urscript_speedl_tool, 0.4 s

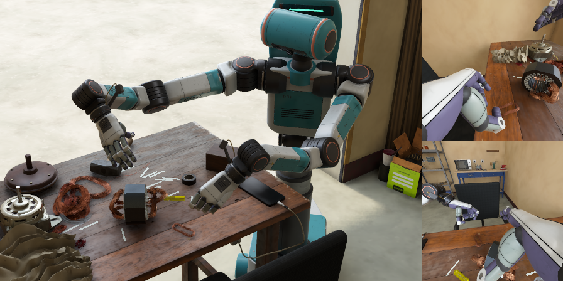R -220 920 1584, 61 79 9, 14 0 -99, 93, tips 15 -37 105, 21 131 99, 4 132 103, -13 132 99, -32 124 77. L -37 1037 1477, -44 84 32, 58 0 81, 21, tips 16 -20 105, 17 -76 105, 7 -36 86, -9 -31 78, -18 -32 70. Camera 1145, 0 49 87, 100 0 0

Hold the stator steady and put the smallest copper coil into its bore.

speedl(in_tool([-0.023, 0.003, 0.027, 0.00, 0.00, 0.00]), a=5) # right
rq_move(0) # right
set_thumb([0.000, 0.000, 0.000]) # right
set_index([0.000, 0.000, 0.000]) # right
set_middle([0.000, 0.000, 0.000]) # right
set_ring([0.000, 0.000, 0.000]) # right
set_little([0.000, 0.000, 0.000]) # right
speedl(in_tool([-0.019, -0.001, 0.029, 0.00, 0.00, 0.00]), a=5) # left
rq_move(198) # left
set_thumb([0.000, 0.000, 0.000]) # left
set_index([0.000, 0.000, 0.000]) # left
set_middle([0.000, 0.000, 0.000]) # left
set_ring([0.000, 0.000, 0.000]) # left
set_little([0.000, 0.000, 0.000]) # left
